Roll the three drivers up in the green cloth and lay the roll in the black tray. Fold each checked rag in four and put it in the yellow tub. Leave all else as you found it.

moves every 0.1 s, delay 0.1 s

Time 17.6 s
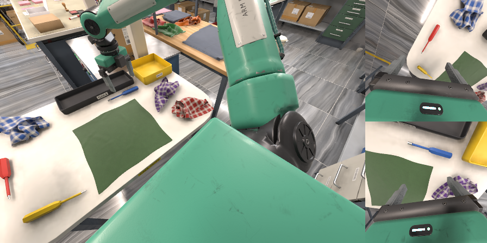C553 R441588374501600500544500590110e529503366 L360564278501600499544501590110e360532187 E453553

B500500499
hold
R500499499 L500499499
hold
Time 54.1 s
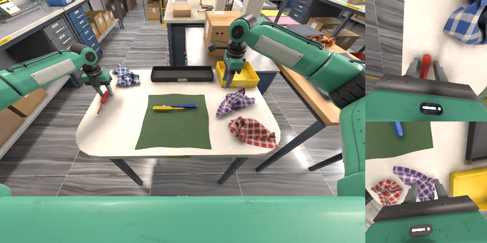C553 R555594381500600499501501600045e623554318 L405618389500600500600500504037e367557303 E500552

L501499499500500500495
L500499499
L500499499500500500495
hold
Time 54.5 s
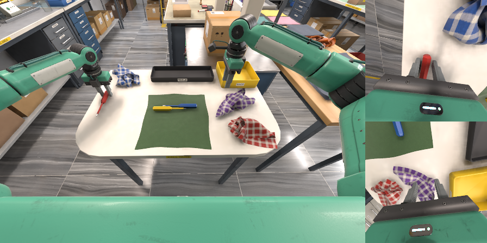C553 R555594381500600499501501600045e623554318 L405618389500600500600500504027e367557303 E500552

L501499499500500500495
hold
L501499499500500500495
hold
hold
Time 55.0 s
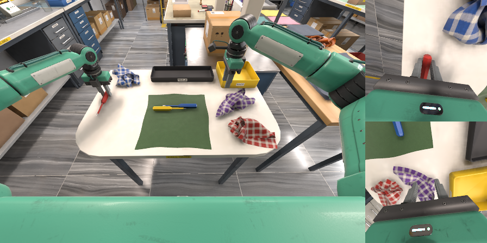C553 R555594381500600499501501600045e623554318 L405618389500600500600500504022e367557303 E500552

L500499499
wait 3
L501496498
L502492498e502496502
L504487498e502494502
L505485497e502492503
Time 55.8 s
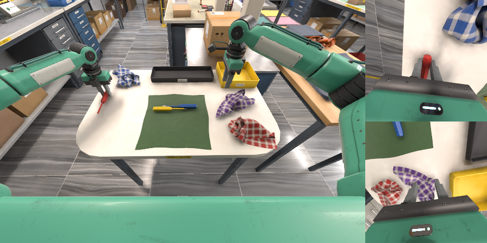C553 R555595381500600499501501600045e623554318 L406617389500600500600500504022e367557303 E500552

L506484496
L506483496
L507487495
L509491495500501500500
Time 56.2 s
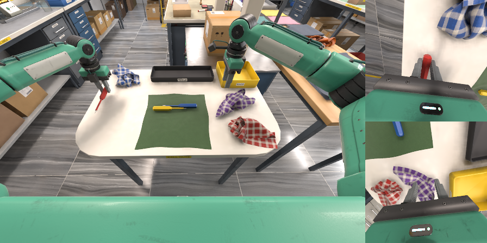C553 R555594381500600499501501600045e623554318 L408609387500600500600500504022e367553303 E500552

L512493494500503500500
L516495493500505500500
L521496490500508500500
L525496489500510500500
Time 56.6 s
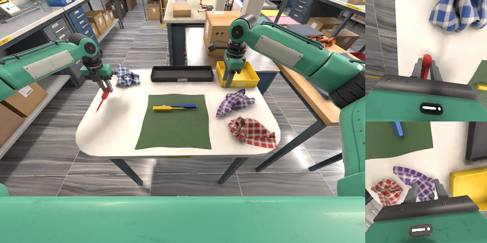C553 R555594381500600499501501600045e623554318 L415607384500600500600500497022e367552303 E500552

L529495488500512500500
L531496487500515500500
L534496486500517500500
L536497486500517500500e509497509
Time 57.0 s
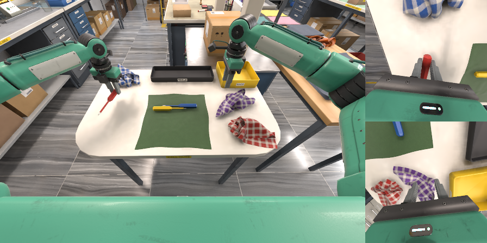C553 R555594381500600499501501600045e622554318 L427606379500600500597500476022e369552305 E500552

L537497486500518500500
L539497486500519500500
L539497485499519500500
L539497486499519499500
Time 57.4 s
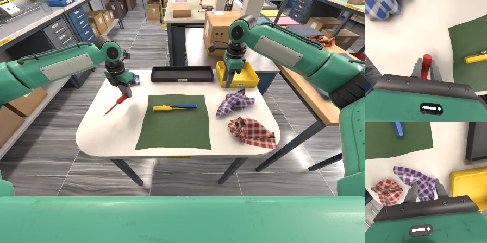C553 R555594381500600499501501600045e622554318 L444606373500600500587500450022e374552310 E500552

L537497487500518499500
L536498487500517500500e517498514
L535498488500516500500e520497516
L534498490500516500500e520498515
